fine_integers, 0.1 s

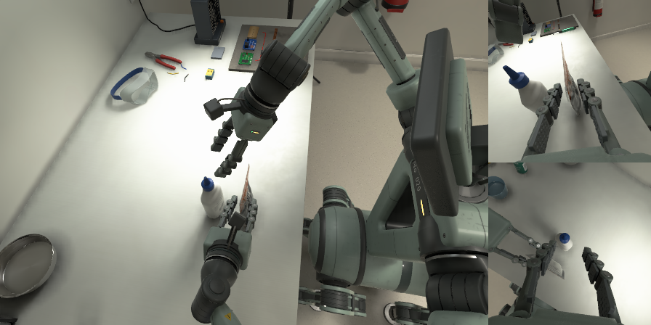R 546 19 222, 48 19 -86, 36 -93 0, 56. L 494 75 114, -2 -87 -50, -100 2 0, 34. Camera 414 319 705, 14 -52 -84, -98 -18 -5
54570,1875,22227,-28880,-5324,-7908,5584,49356,7545,11429,15622,-15963,9002,3353

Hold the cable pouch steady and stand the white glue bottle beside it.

53632,-250,25029,-28972,-5370,-7858,9512,49359,7604,11510,15628,-15967,9004,4433
